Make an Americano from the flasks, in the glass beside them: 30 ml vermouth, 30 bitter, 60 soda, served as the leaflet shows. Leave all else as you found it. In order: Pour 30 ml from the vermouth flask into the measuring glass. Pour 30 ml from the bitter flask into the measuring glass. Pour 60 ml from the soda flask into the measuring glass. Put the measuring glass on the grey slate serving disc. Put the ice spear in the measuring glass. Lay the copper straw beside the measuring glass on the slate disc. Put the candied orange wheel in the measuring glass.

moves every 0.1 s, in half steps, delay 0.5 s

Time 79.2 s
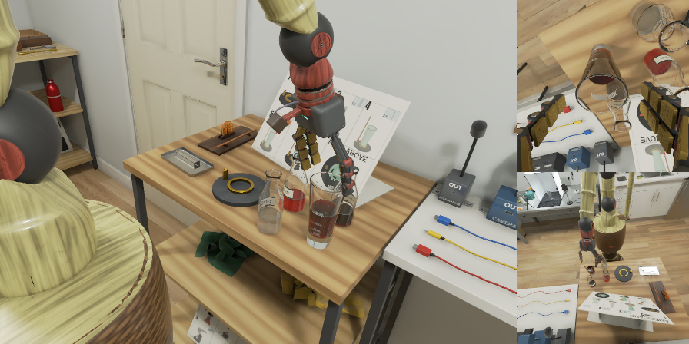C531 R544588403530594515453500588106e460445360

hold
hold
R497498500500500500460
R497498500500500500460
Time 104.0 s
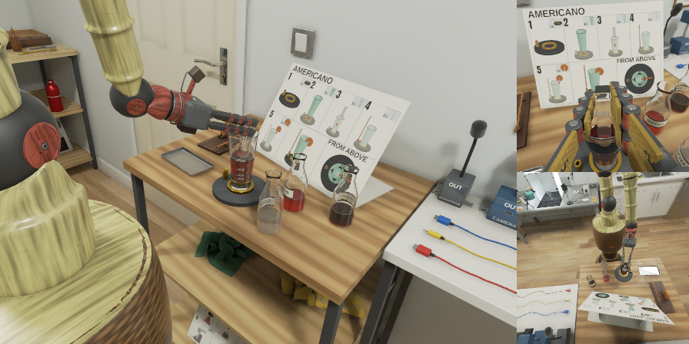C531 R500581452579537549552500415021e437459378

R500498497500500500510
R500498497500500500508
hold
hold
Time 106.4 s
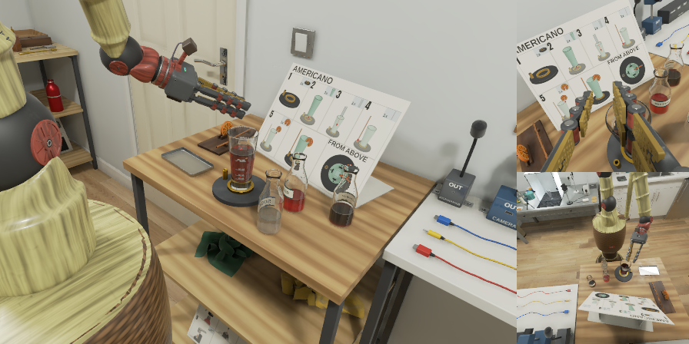C531 R495570460585546524512529405029e432454381

R493520552529550526500
R493520552529550526500
R493524552530550525500
R494526554532550526500
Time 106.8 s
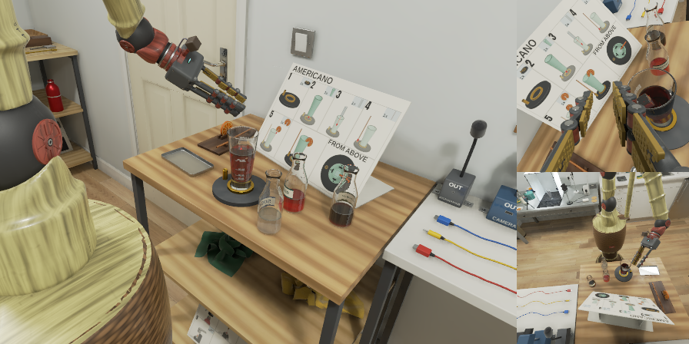C531 R494574472579561502465548420029e433458394

R494528554532550526500
R494528554532550526500
R493532552529550526500
R493534552529550526500
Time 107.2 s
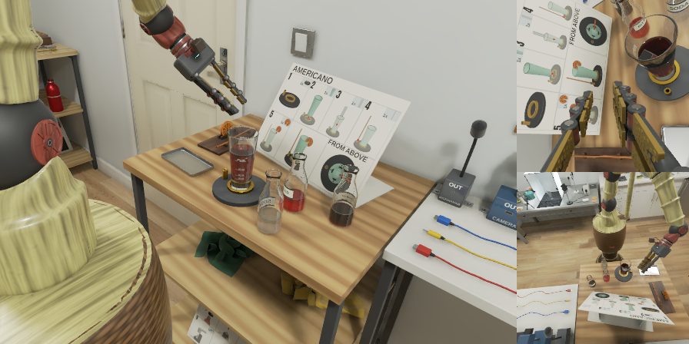C531 R492579483567574490434552446029e436464406

R494536549532550526500
R494536549532550526500
R494536546532550526500
R494538546530550525500
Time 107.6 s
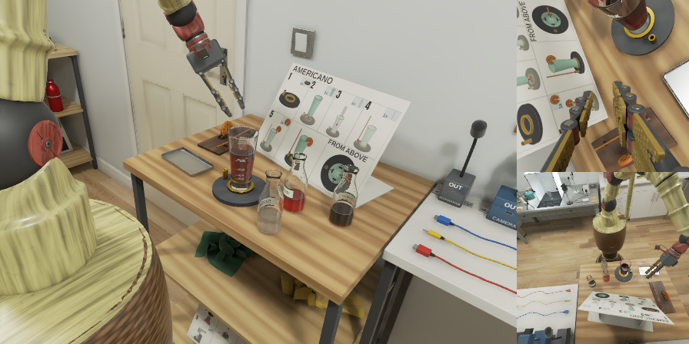C531 R491587496544589486410543492029e442470416

R496538542530548525500
R495536538529544523500
R499528526522534516500
R498516514515520511500
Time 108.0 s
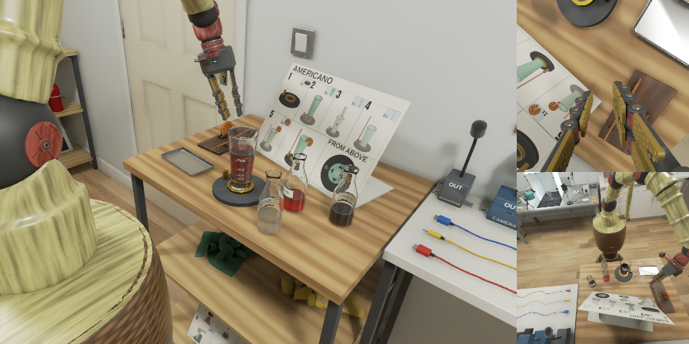C531 R489595507522597494409523534029e449477421

R498506504507510507500
hold
hold
hold
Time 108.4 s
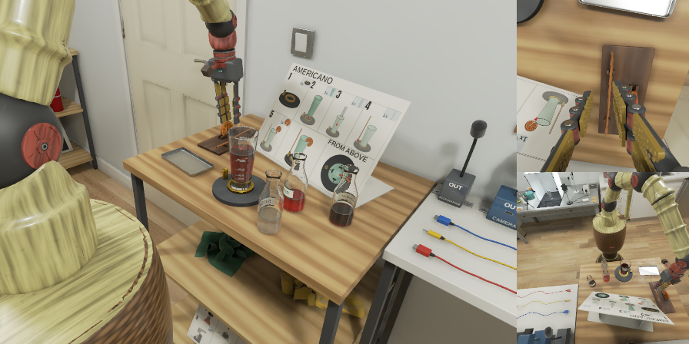C531 R488603516508599506421503561029e454481423

hold
R501496494
hold
R499496496
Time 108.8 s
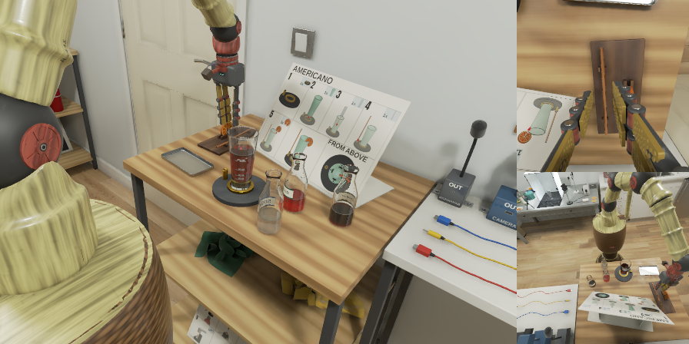C531 R488603516506599508422500563029e455482423

hold
hold
hold
R500504497502500499490
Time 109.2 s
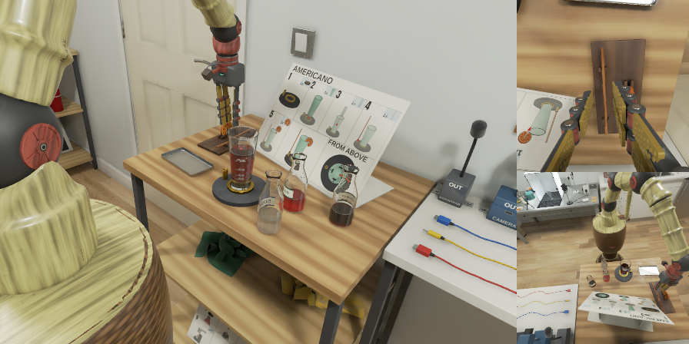C531 R488603516506599508422500563029e455482423

R502518499
R501538502500498500500
R502552506
R502554503
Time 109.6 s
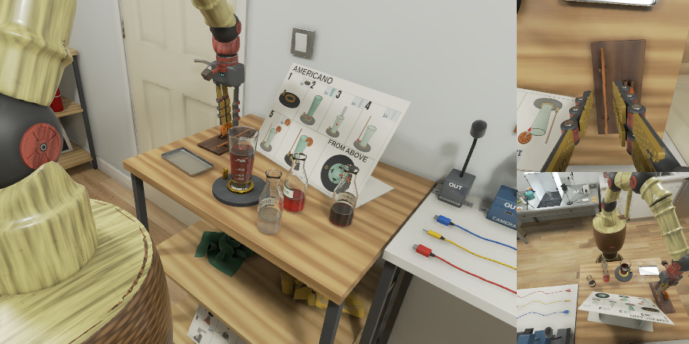C531 R488603516506599508422500563029e455482423

R502542503
R502528499
R500522497
R500514497
